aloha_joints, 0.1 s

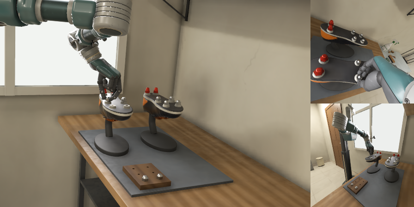R joints 95 57 -114 131 -131 96 -51, 438 -224 204, 0 1 -100, 62 -78 -1, 11, tips 13 32 125, 24 58 127, 6 58 125, -10 40 61, -21 40 55. Torso joints 748. Base. Camera -385 -1273 533, 69 68 -25, 72 -69 10
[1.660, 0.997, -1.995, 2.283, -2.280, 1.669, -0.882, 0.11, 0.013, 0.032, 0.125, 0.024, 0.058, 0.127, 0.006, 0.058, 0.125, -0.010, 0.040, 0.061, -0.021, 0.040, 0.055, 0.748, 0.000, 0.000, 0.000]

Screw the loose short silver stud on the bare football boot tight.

[1.588, 0.870, -1.890, 2.133, -2.030, 1.874, -0.495, 0.00, 0.017, 0.048, 0.120, 0.022, 0.049, 0.123, 0.006, 0.053, 0.122, -0.010, 0.040, 0.058, -0.021, 0.040, 0.053, 0.748, 0.000, 0.000, 0.000]
